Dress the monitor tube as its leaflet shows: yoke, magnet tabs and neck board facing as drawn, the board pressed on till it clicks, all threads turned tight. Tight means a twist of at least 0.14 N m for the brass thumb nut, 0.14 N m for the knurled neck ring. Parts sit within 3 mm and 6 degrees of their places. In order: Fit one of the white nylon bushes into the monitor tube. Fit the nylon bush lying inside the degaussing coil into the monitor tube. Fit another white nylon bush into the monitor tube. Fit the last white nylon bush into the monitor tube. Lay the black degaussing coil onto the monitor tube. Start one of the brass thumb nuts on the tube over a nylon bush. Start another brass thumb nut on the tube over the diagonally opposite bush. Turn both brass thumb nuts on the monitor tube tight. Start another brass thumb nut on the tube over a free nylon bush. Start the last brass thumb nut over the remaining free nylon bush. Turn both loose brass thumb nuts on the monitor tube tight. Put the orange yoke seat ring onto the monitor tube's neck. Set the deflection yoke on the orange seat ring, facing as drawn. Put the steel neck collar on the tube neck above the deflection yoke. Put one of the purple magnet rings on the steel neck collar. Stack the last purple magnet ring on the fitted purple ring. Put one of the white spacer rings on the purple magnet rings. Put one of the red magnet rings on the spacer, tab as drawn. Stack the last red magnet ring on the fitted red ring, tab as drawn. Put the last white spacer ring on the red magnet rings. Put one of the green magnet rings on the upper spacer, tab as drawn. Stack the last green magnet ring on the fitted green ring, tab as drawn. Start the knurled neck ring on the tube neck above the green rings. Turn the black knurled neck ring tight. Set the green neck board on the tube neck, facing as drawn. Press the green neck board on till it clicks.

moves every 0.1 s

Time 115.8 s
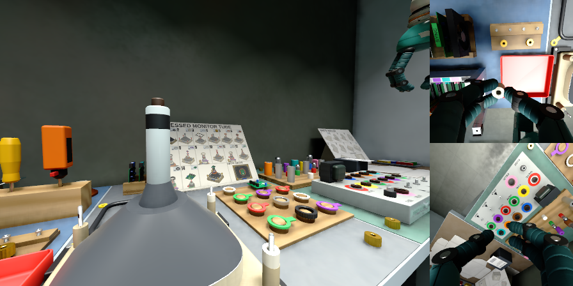C502 R638464349512598517409504541020t500481645i512518646m488518646e622445275 L405499277500600500595500532006t500511644i512488646m488488646e364451216 E493502

Lt500490496m500510496 B499469516
B499467517
B499465518
B500463519
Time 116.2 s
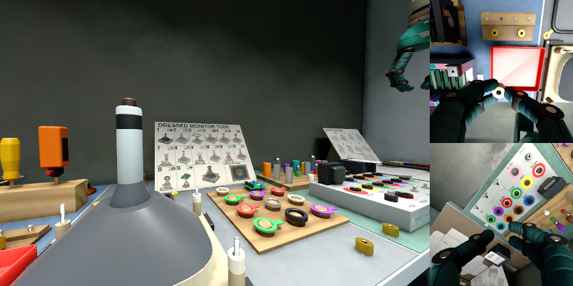C502 R638464349512598517409504541020t500481645i512518646m488518646e622445275 L405499277500600500595500532006t500511645i512488646m488488646e364451216 E493502

B500462520
B500462520
B499462520
B499461520
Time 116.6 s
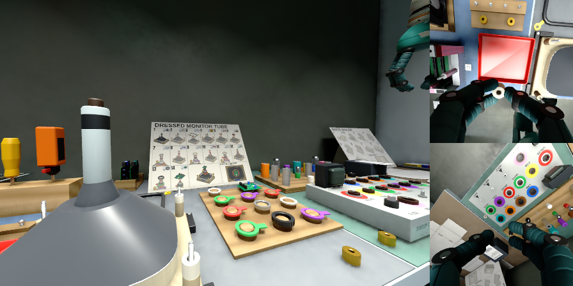C502 R638465349512598517409504541020t500481645i512518646m488518646e621445275 L405499277500600500595500532006t500511645i512488646m488488646e364451216 E493502

B499461520
B500462520
B500463520
B500464519
